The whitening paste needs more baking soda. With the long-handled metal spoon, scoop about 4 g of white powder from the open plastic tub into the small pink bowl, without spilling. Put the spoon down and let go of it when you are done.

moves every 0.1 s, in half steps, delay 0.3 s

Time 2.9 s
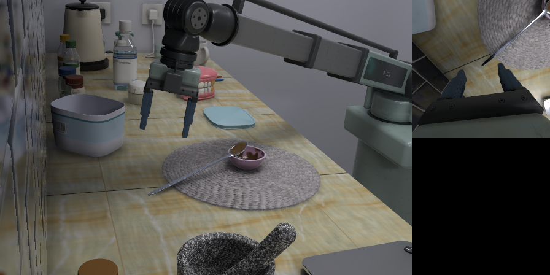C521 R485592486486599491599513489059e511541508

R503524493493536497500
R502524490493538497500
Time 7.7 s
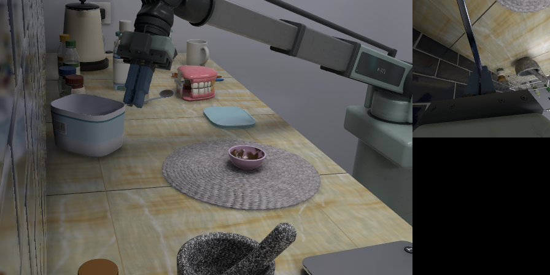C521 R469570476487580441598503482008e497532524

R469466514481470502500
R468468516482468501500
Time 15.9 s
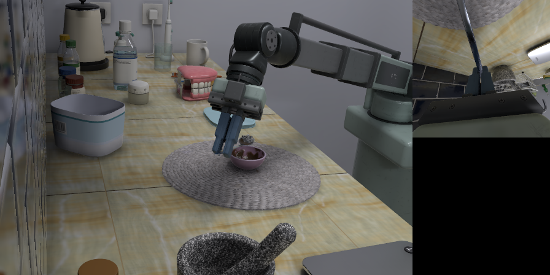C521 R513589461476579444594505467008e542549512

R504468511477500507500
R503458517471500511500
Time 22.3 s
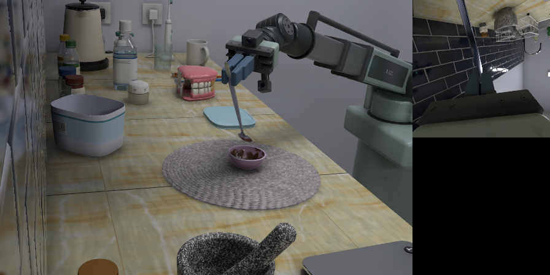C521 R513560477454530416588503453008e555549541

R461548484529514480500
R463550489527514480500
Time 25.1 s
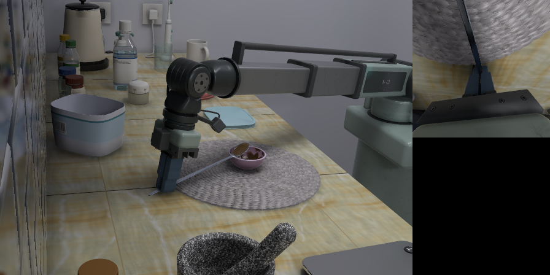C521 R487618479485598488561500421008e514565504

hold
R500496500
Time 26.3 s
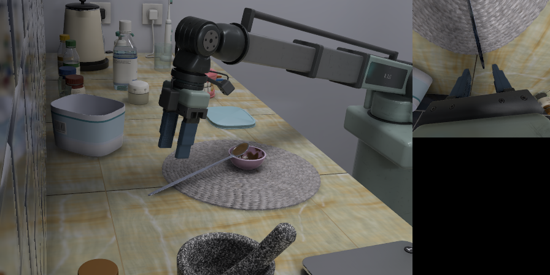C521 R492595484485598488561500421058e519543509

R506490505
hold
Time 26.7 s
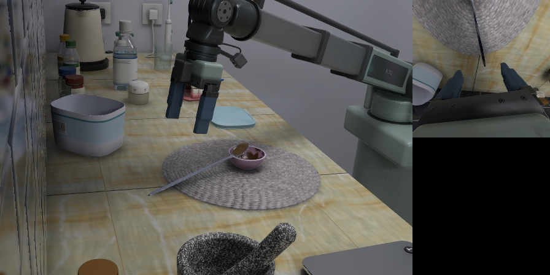C521 R496586488485598488561500421093e522536512

hold
hold
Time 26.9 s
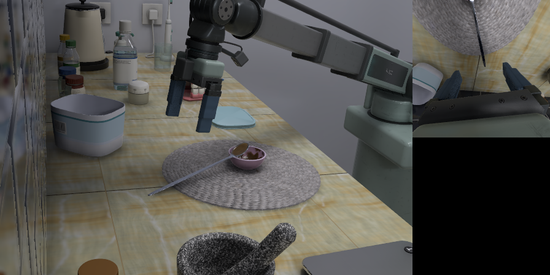C521 R496585488485598488561500421093e522536512

hold
hold
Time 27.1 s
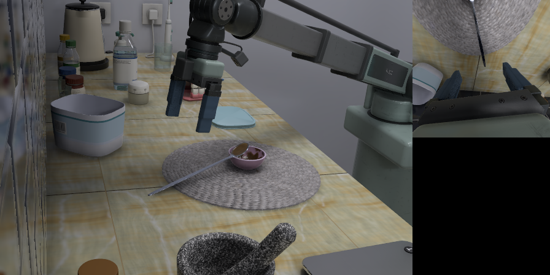C521 R496585488485598488561500421093e522536512

hold
hold
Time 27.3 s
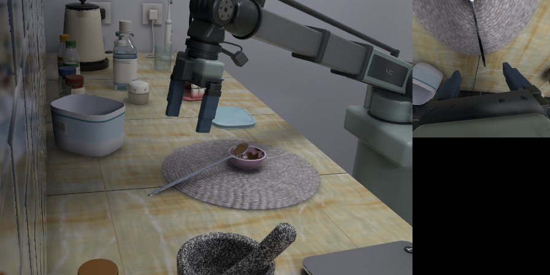C521 R496585488485598488561500421093e522536512

hold
hold
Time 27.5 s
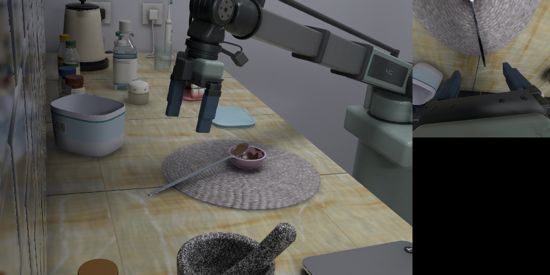C521 R496585488485598488561500421093e522536512

hold
hold
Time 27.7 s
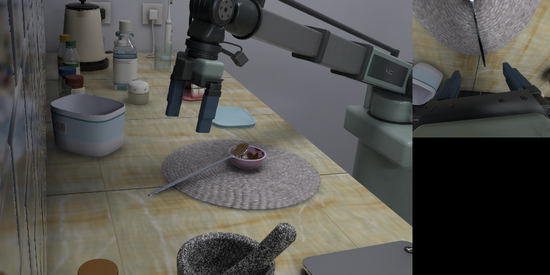C521 R496585488485598488561500421093e522536512

hold
hold
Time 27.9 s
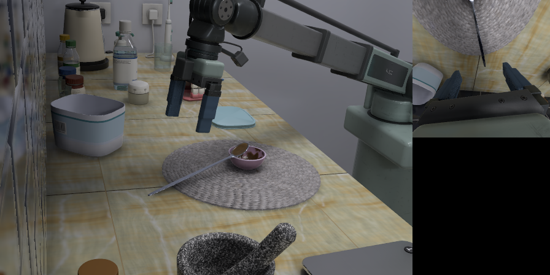C521 R496585488485598488561500421093e522536512

hold
hold
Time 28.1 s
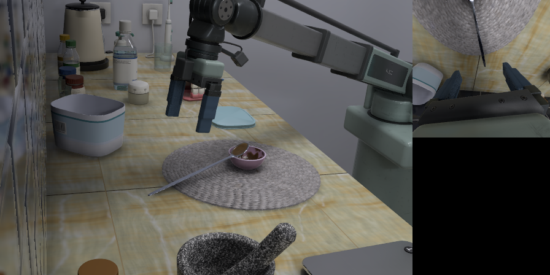C521 R496585488485598488561500421093e522536512

hold
hold
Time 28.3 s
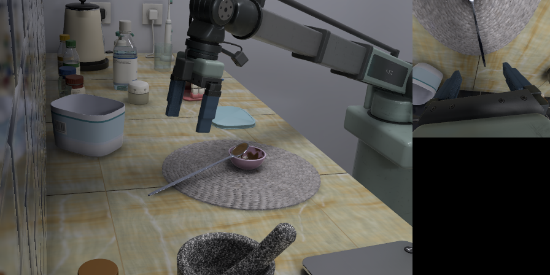C521 R496585488485598488561500421093e522536512

hold
hold
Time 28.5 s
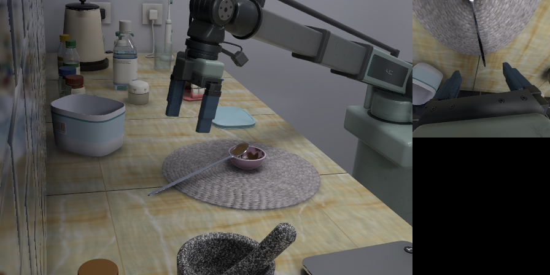C521 R496585488485598488561500421093e522536512

hold
hold
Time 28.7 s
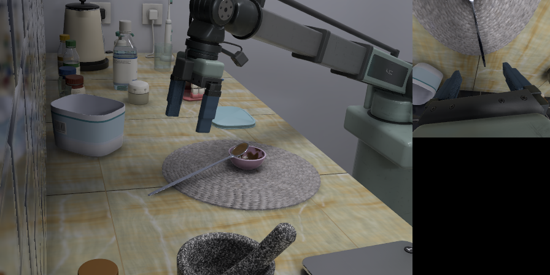C521 R496585488485598488561500421093e522536512

hold
hold
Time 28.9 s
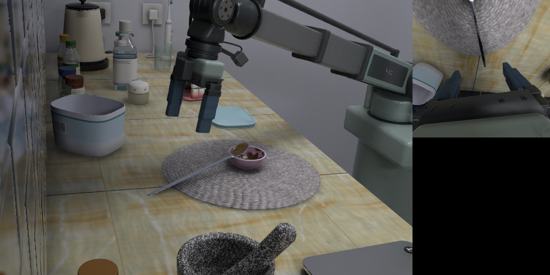C521 R496585488485598488561500421093e522536512

hold
hold
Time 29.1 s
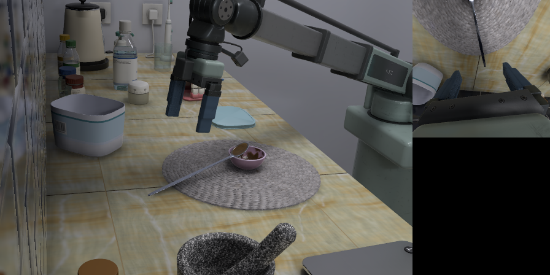C521 R496585488485598488561500421093e522536512

hold
hold
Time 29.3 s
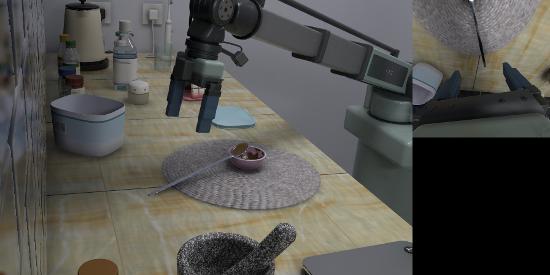C521 R496585488485598488561500421093e522536512

hold
hold
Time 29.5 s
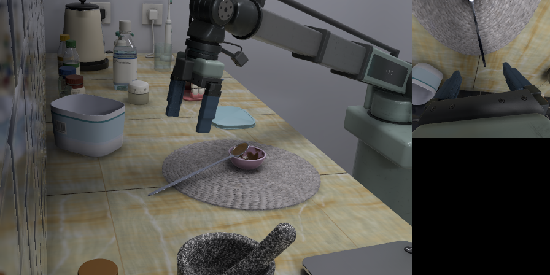C521 R496585488485598488561500421093e522536512

hold
hold
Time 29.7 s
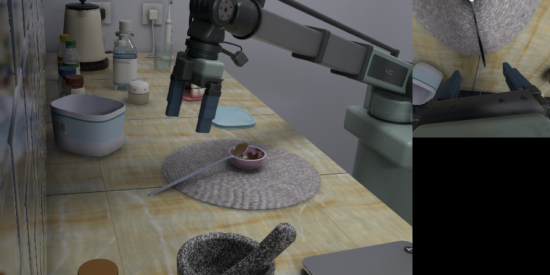C521 R496585488485598488561500421093e522536512

hold
hold
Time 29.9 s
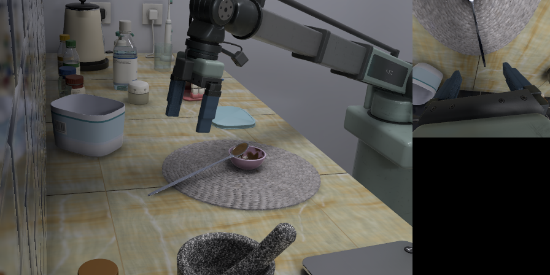C521 R496585488485598488561500421093e522536512

hold
hold
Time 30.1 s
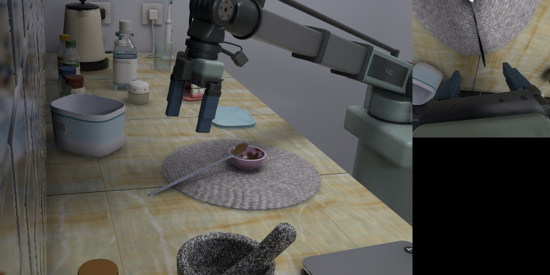C521 R496585488485598488561500421093e522536512

hold
hold
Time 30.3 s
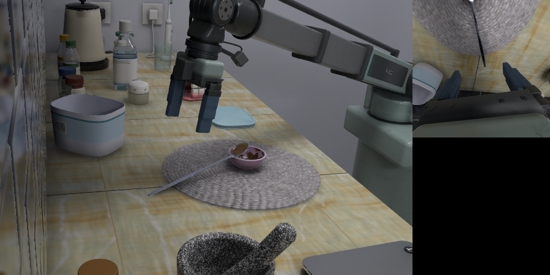C521 R496585488485598488561500421093e522536512

hold
hold
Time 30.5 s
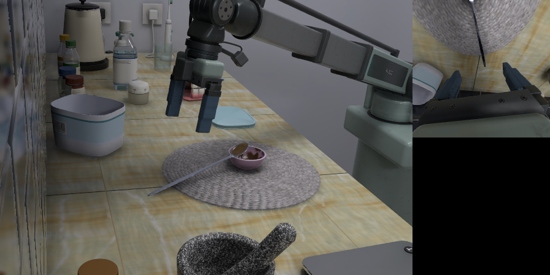C521 R496585488485598488561500421093e522536512

hold
hold
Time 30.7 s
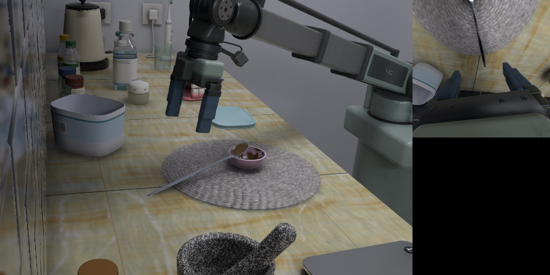C521 R496585488485598488561500421093e522536512

hold
hold
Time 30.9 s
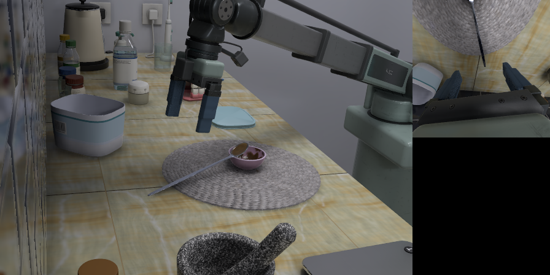C521 R496585488485598488561500421093e522536512

hold
hold
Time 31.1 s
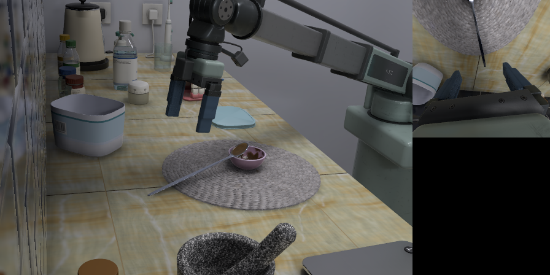C521 R496585488485598488561500421093e522536512

hold
hold
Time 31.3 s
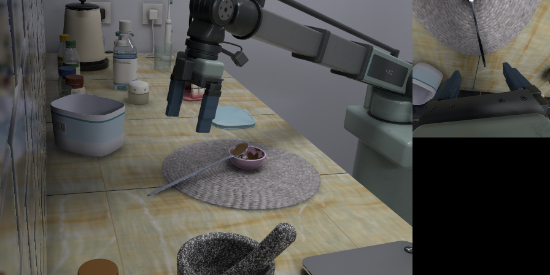C521 R496585488485598488561500421093e522536512

hold
hold
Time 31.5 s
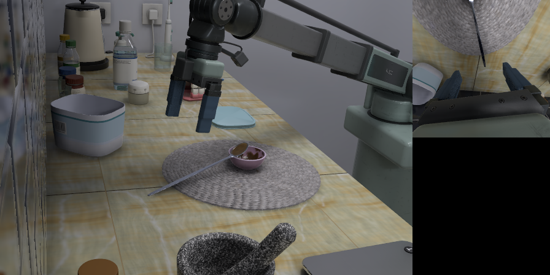C521 R496585488485598488561500421093e522536512

hold
hold
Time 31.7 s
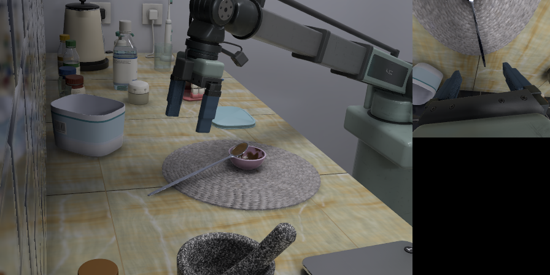C521 R496585488485598488561500421093e522536512

hold
hold
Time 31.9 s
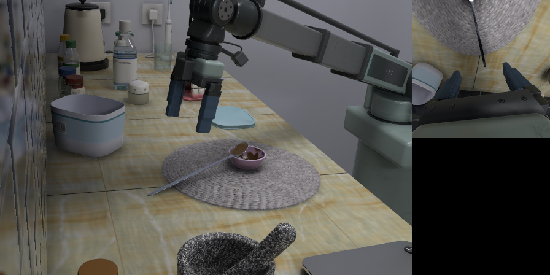C521 R496585488485598488561500421093e522536512

hold
hold
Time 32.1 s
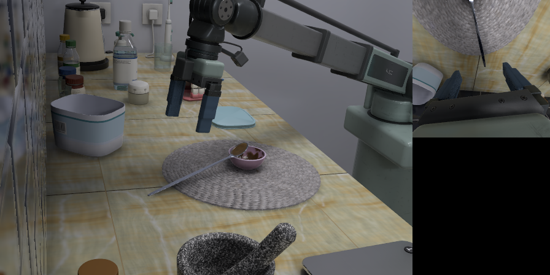C521 R496585488485598488561500421093e522536512

done
